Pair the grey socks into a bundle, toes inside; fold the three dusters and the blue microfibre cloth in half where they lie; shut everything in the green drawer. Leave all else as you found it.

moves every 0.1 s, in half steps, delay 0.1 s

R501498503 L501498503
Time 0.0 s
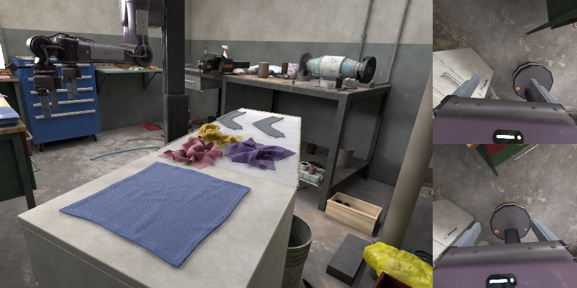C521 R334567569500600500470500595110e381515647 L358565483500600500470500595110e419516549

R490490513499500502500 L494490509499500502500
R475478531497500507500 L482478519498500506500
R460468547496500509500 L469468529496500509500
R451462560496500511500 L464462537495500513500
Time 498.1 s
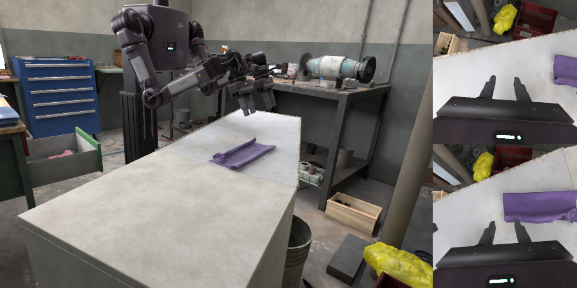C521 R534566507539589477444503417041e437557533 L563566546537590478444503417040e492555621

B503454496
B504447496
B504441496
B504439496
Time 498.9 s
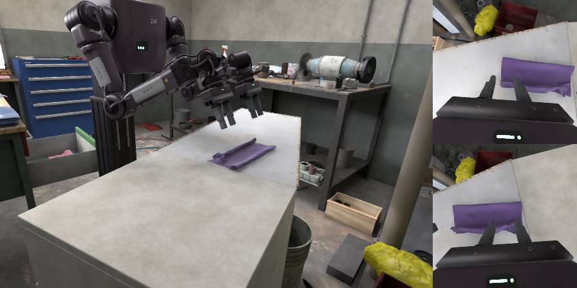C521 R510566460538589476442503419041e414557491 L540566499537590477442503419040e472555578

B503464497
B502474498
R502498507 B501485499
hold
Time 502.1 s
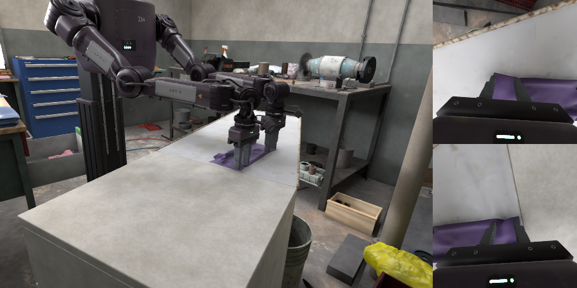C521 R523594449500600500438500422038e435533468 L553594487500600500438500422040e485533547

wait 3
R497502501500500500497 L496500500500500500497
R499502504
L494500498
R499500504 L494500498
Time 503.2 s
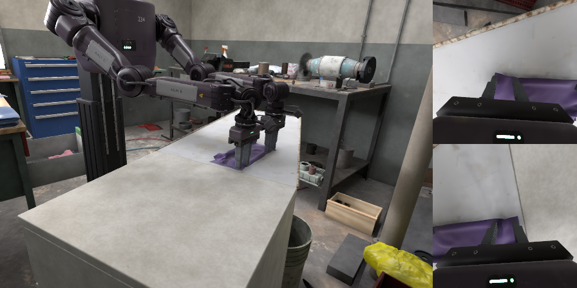C521 R523594449500600500438499422034e436532468 L553594487500600500438500422035e485533546

R499500504501500498497 L494500498500500500497
R499500504
R499500504500500500497 L494500500498500499497
R500500506 L494500498
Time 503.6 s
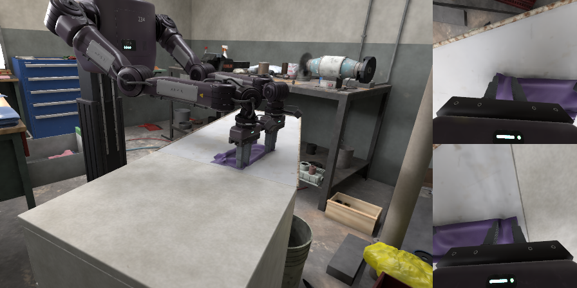C521 R524594450500600500438500422028e436532468 L552594486500600500438500422029e485533546

R500500506501500498497 L494500498500500500497
R500500504
R499500502502500501497 L494500500500500500497
R499500504 L494500500
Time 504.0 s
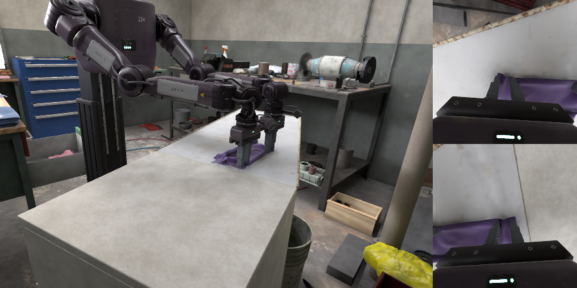C521 R524594451500600500438500421022e436532469 L552594486500600500438500422023e485533546

R500500504500500500497 L494500498500500500497
R499500504 L494500498
R499500504501500498497 L494500498500500500497
R499500504
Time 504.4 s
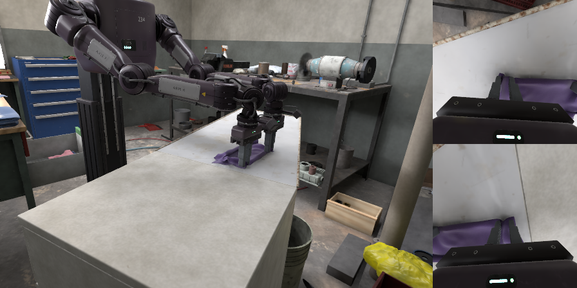C521 R525594451499600500438499421015e437531469 L551594485500600500438500422015e484534545

R499502504500500500497 L496500500500500500497
hold
R496500500500500500497 L497502501500500500497
R496500500
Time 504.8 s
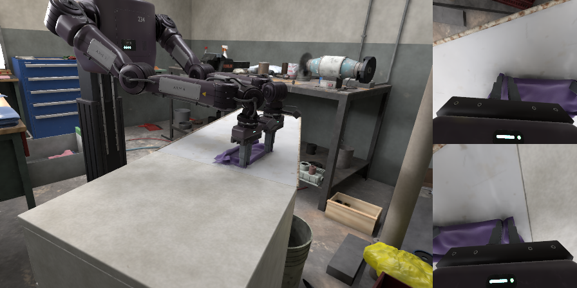C521 R525594452500600500438500421013e438530469 L551594485500600500438500422012e484533545

R496502500501502498497
hold
R496502500500500500500
hold
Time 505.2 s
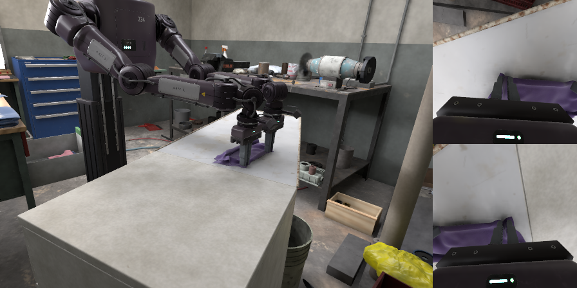C521 R525594452500600500438500422009e437531469 L551594485500600500438500422010e484533545

R496502500500500500497 L497500503500500500496
hold
R496502500500500500497 L497500501
hold
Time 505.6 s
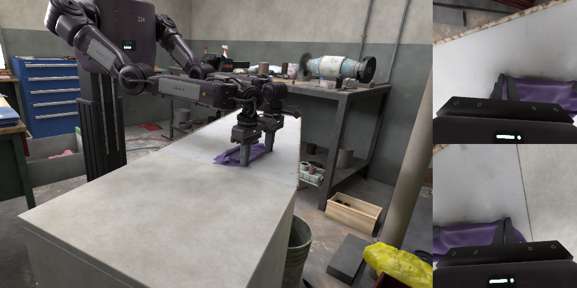C521 R525594452500600500438500422003e437531469 L551594485500600500438500422009e484533545

L496500500500500500497
hold
L497500501500500500497
hold
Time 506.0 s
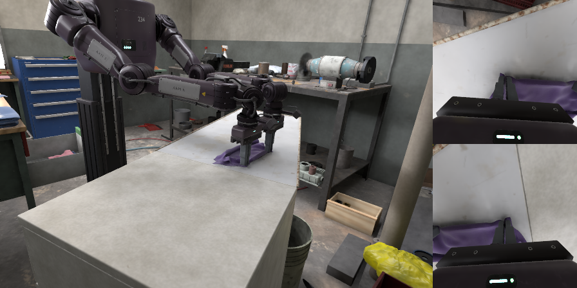C521 R525594452500600500438500422003e437531469 L551594485500600500437500422005e484533545

hold
R496496500497500497500 L497494503497498497497
R495490502495500491500 L497486503493498491500
R492476503494500487500 L494474504492500486500
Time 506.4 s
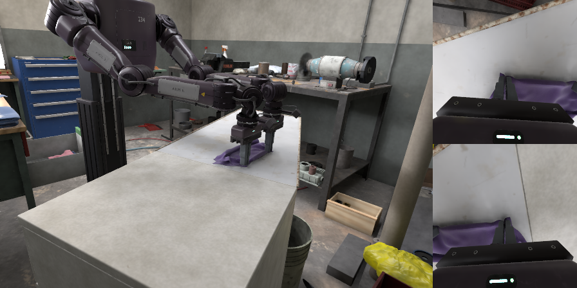C521 R525593452502600498438500422003e436532469 L551594485502600499438500421004e484535546

R491464505494500487500 L492464503494502487500
R491458505494500487500 L491458505494500487500
R492456503492500486500 L491456505494500487500
R492454503492500488500 L491456505494500489500
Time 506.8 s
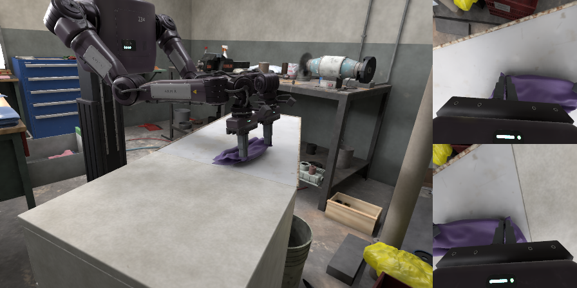C521 R524586452512599493438502422003e430540471 L550586485512599493438502422004e478542550

R491454505494500489500 L492454503492500488500
R490456505494500487500 L490454505492498486500
R488456504491498486500 L487456506492498486500
R486456503491498486500 L485456505491498486500
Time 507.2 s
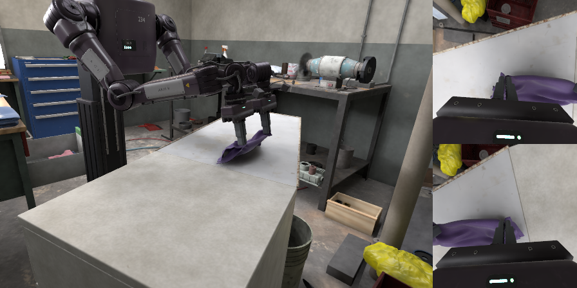C521 R522575453523596487439504421003e424546473 L548575487523596487439504421004e473548553

R484454502491496486500 L481454503491498486500
R481452503491496486500 L479452505491498486500
R480450503491498486500 L476450506492498486500
R480452503492498486500 L474452505492496486500
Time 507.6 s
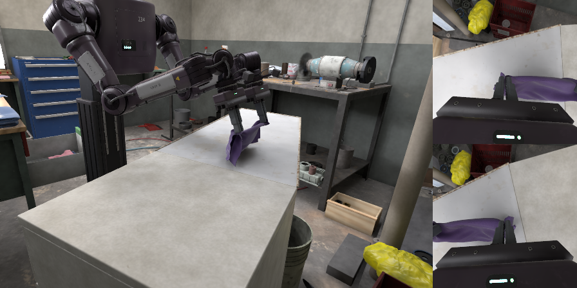C521 R519566454533593481441504419003e420549473 L544566488532593481440504420004e470551556

R480454503492498486500 L474454505491496486500
R478456502491498486500 L474454505491498486500
R476458501491496486500 L473456502491498486500
R477460499492496488500e489506500 L473460502492496488500
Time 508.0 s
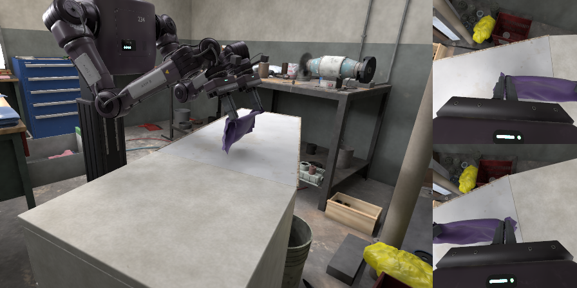C521 R514556455543587475443505418003e415552473 L539556489543587475443505418004e467554560

R475462499490498492500 L471462502491496490500
R474464496490498492500 L470466501492498493500
R472466495492498493500 L466466499492498493500
R470466495492498493500 L464466499490498492500
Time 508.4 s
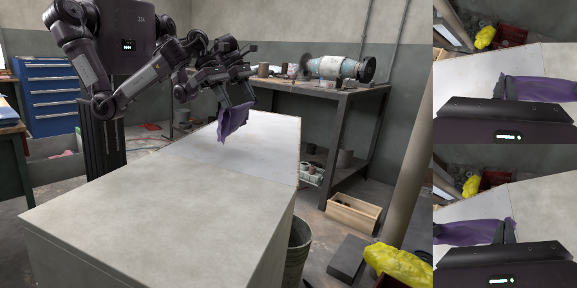C521 R509548454550582470445503417003e412554473 L533548489549582471445503417004e465555564

R468466494492496493500 L462468498492498493500e497504507
R466470493492496493500 L461470495492496493500e502502507
R467472491490498492500 L461470495492496493500e506500513
R477482493 L474480496493498495500
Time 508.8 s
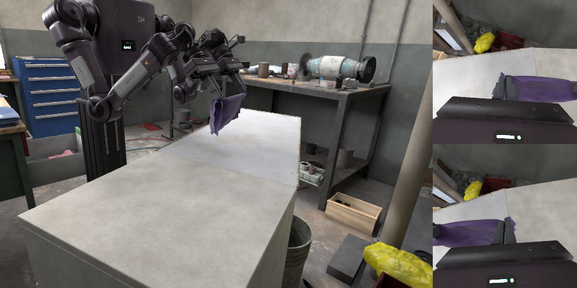C521 R502541453555577467447501415003e408556474 L524541488555576466447501415004e465557567

R490492498
hold
hold
hold
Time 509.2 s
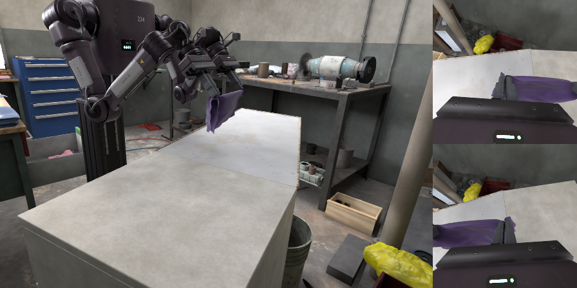C521 R500539452556575465447500415003e406557474 L522539488556575465448500415004e465557569

hold
hold
R497498503 L497498501
L497498501
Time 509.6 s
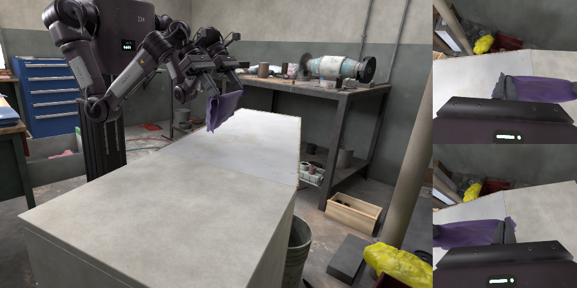C521 R500539452556575465447500415003e406557474 L522539488556575465448500415004e465557569

hold
hold
hold
hold
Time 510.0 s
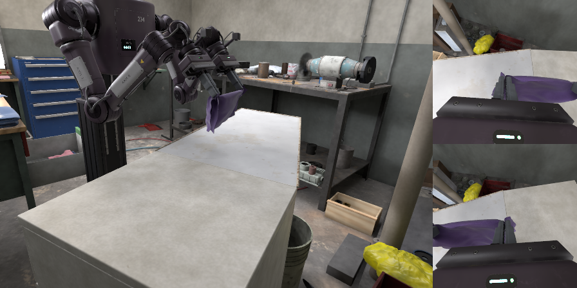C521 R500539452556575465447500415003e406557474 L522539488556575465448500415004e465557568

hold
hold
hold
hold
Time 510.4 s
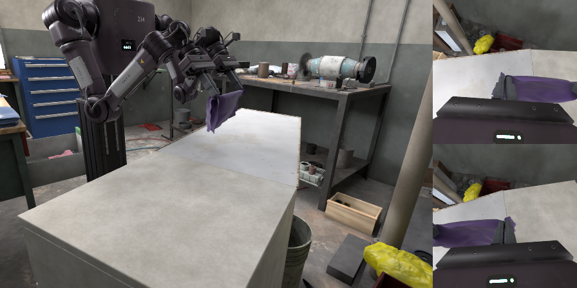C521 R500539452556575465447500415003e406557474 L522539488556575465448500415004e465557568

B500506500
B499516501
B499527502
B498537503
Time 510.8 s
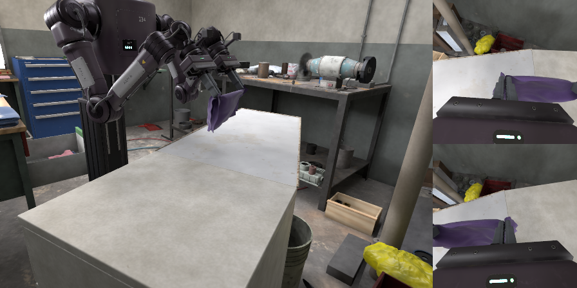C521 R502539455556575466447501415003e407557477 L524539491556575466448500415004e467556571

B498546503
B497552503
B497557504
B497561505
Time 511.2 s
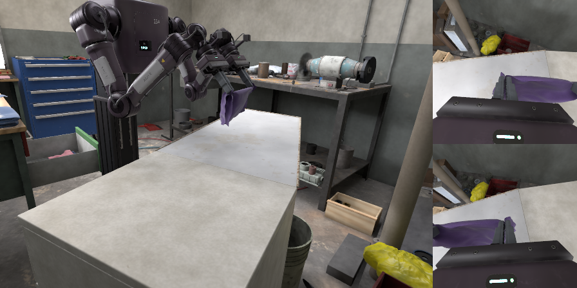C521 R513539476556575466448500414003e417557493 L535539512556575466449500414004e475557589

B497562504
B497561504
B497557504
B497552504
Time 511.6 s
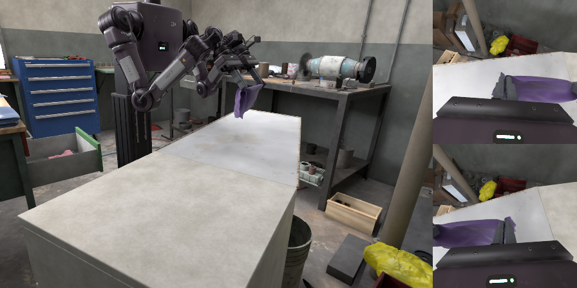C521 R528539502557575467449500414003e431557518 L549539538557575466450500414004e488557614

B498546503
B498538503
B499528502
B499518501
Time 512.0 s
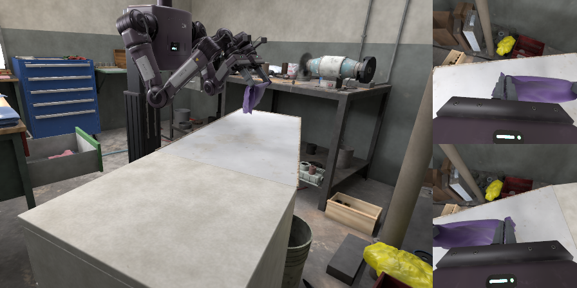C521 R537539520557575467450500413003e441557536 L558539556557575467450499413004e497556633

hold
B499500497
B497498492
B494498486
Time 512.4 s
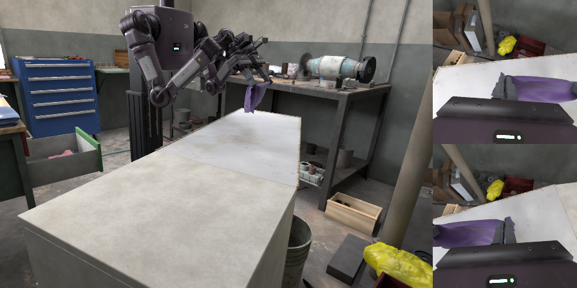C521 R538539521557575467450500414003e443557540 L559539557557575467450500413004e500556637

B492497480
B490497475
B488496469
B486495463
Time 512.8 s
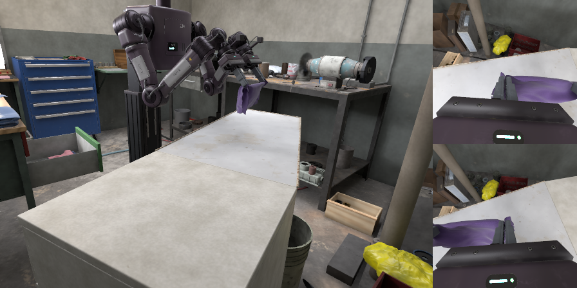C521 R528539515554575463444500417003e436557540 L551539550555575463444500417004e497557633

B484495458
B482494454
B480493449
B478493444
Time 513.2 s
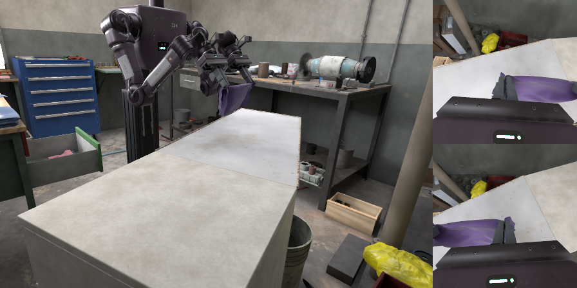C521 R507539504549575456434500425003e420557541 L534539535549575456434500425004e493557626

B476493440
B475492436
B474492433
B472492429
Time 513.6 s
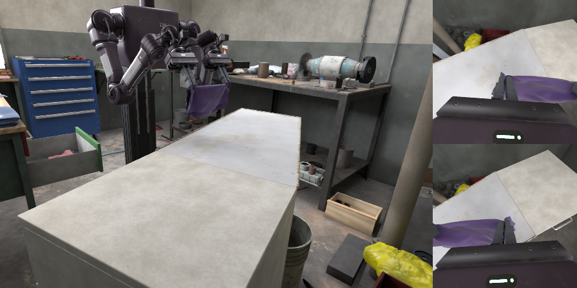C521 R474539494540575448421500439003e397557547 L507539519540575448421500439004e484557617

B471492426
B470491424
B469491422
B468491420
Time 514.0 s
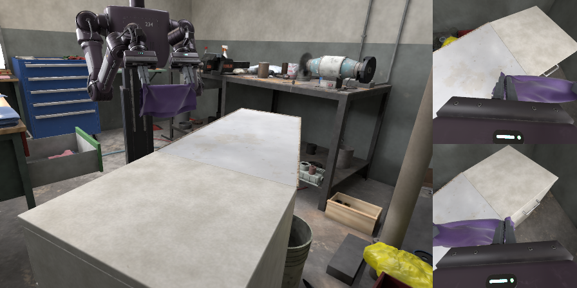C521 R434539490527575440409500459003e371557559 L472539507527575440409500459004e471557607

B467490417
B467490416
B467491416
B467491416
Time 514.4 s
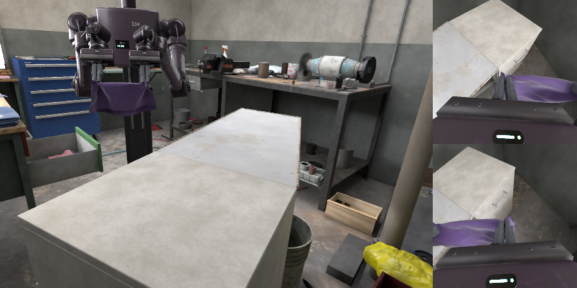C521 R388539497511575435401500484003e345557579 L430539504511575435401500483004e455557601

B467490417
B467490417
B467491417
B468491418
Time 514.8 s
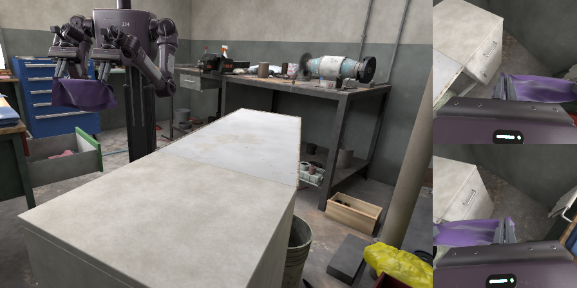C521 R341539518492575435401500513003e322557613 L383539513492575435401500512004e433556599

B469491421
B470491423
B471492425
B472492428
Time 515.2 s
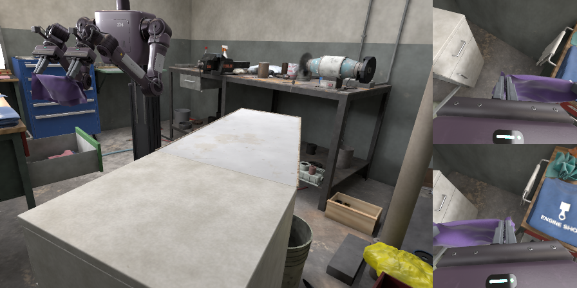C521 R312539542478575438406500533003e314557635 L351539528478575438406500533004e420556600

B473492432
B474492435
B476492439
B478493443
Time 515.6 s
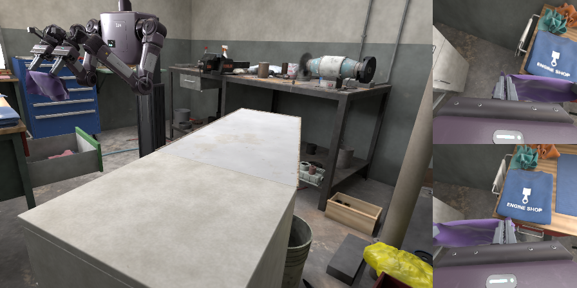C521 R289539571466575444415500552003e310557662 L324539549466575444414500552004e406556605

B480494447
B481494452
B483494457
B485495462
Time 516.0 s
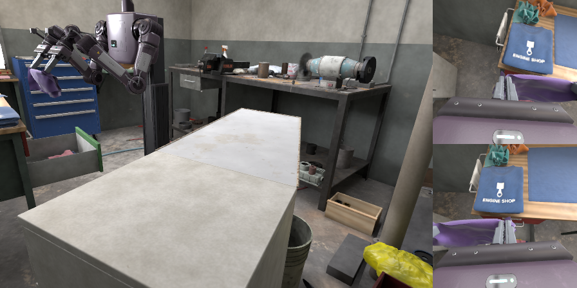C521 R274539598457575451425500566003e311557687 L306539570457575450425500566004e395556613

B487496467
B489496472
B492497478
B494498484
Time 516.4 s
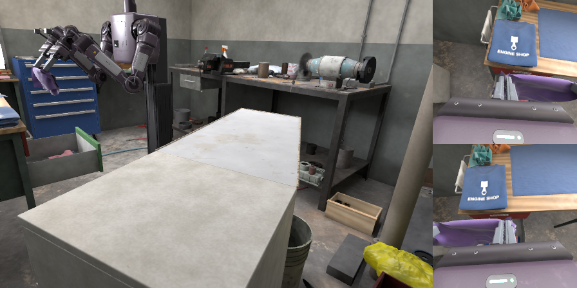C521 R269539611453575454431500572003e313557696 L298539581453575454430500572004e391556616

B496499490
B498499495
hold
hold
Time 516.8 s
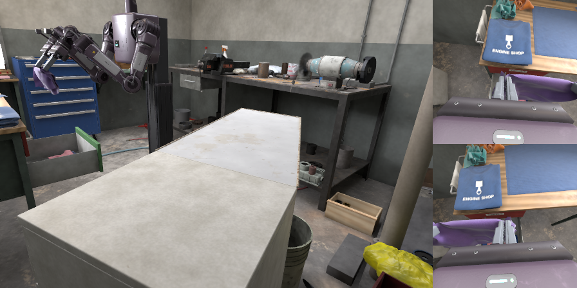C521 R268539616452575456433500574003e314557700 L296539585451575455432500574004e389556618

hold
hold
R501506503e498508499 L501506503e498508499
R501520503e498520499 L501520503e498520499
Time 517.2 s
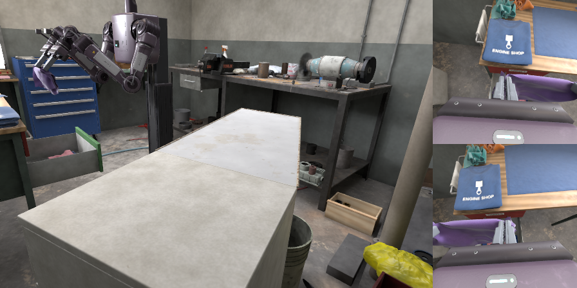C521 R268539616452575456433500574003e314557701 L296539585451575455432500573004e389556618

R502534501e498532499 L502534501e498532499
R502544501e494540504 L502544501e503540497
R502550501e493544506 L502550501e506542496
R501546503e496542505 L501546503e503542497
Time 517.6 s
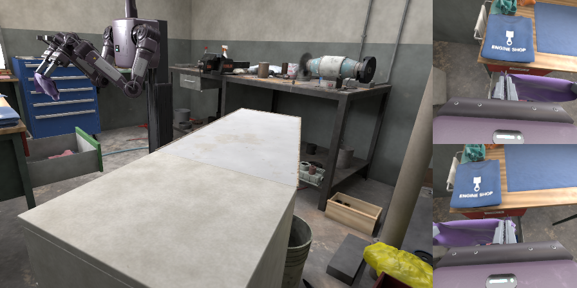C521 R268548616452575456433500574003e314563701 L296548585451575455432500573004e390563617

R501540503e497540501 L501540503e498540499
R501538503e499540497 L502538501e496540500
R501540503e498540499 L502540501e497540501
R502540501e498540499 L501540503e498540499
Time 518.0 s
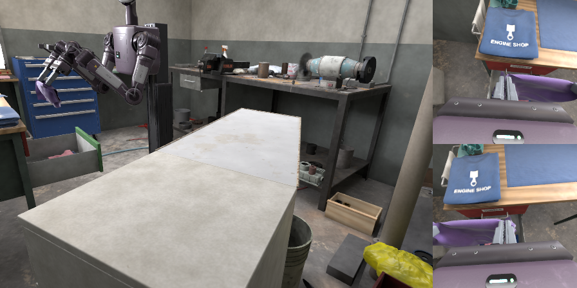C521 R268558616452575456433500574003e314573702 L296558585451575455432500573004e390572617

R502538501e496540499 L501540503e498540499
R501538503e497540497 L502538501e498540499
R501538503e499540497 L502538501e496540500
R502536501e499540497 L502536501e496540500
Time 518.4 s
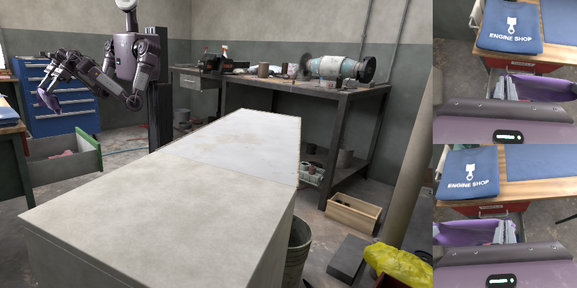C521 R268567616452575456433500574003e313582702 L296567585451575455432500574004e390582617

R502530501e499538491 L501532503e491538501
R501520503e503530488 L501520503e488532502
Le491514501
hold
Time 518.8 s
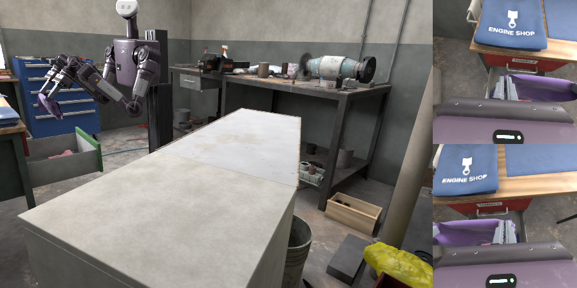C521 R268573616452575456433500574003e314591700 L296573585451575455432500573004e389590618

hold
hold
R500502500
hold
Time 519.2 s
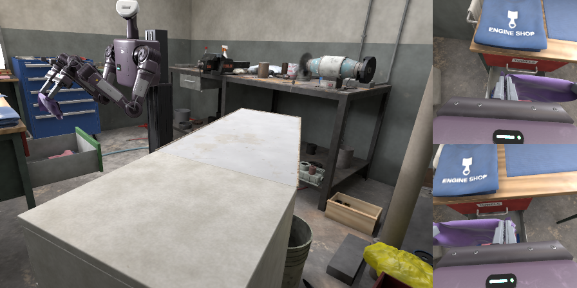C521 R268573616452575456433500574003e314590700 L296573585451575455432500573004e389590618

hold
hold
hold
hold
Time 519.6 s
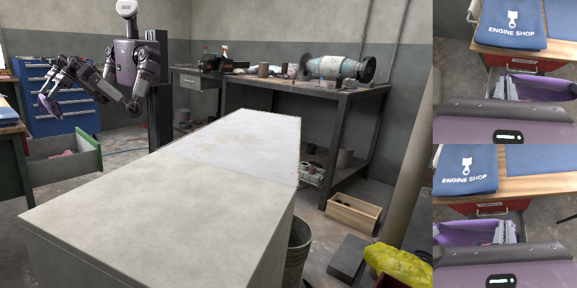C521 R268573616452575456433500574003e314590700 L296573585451575455432500573004e389590618

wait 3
R510526513503500497500 L510528513503500497500
R520554525507500492500 L518556524507500492500
R522564530508500490500 L523564528508502490500
R521562530508502490500 L522560526508502490500
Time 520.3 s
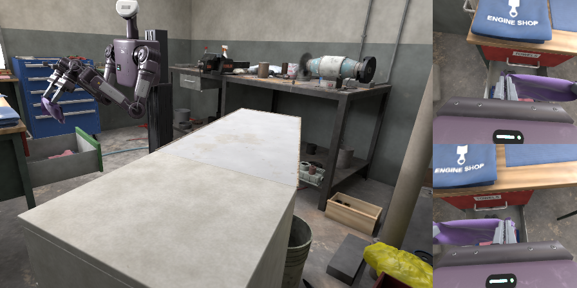C521 R270581619455579458432500574003e316592704 L298581588454578458432500573004e393592619

R521560528508502490500 L522560526508502490500
R522558526509500493500 L522558526508502490500
R522556526509500493500 L520556525508500490500
R520554525508500490500 L520554525508500490500
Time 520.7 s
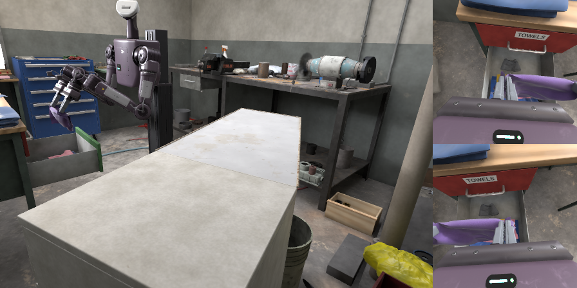C521 R275594625460584464433500574003e321595712 L303594593460584464433500574004e400594623

R522550521508502490500 L521550523510502491500
R524548522508502490500 L524548522510502491500
R524546522507500492500 L522546521507500492500
R522544521507500492500 L522544520506500491500
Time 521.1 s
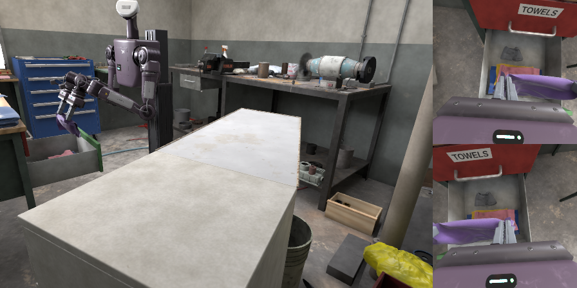C521 R280606629466589469433500575003e325596718 L308605598466589470433500575004e405596628

R520542521507500492500 L522542520507500492500
R521542519507500492500 L522542521507500494500
R522540520507500494500 L520540521507500494500
R522538520507500494500 L521538519507500492500
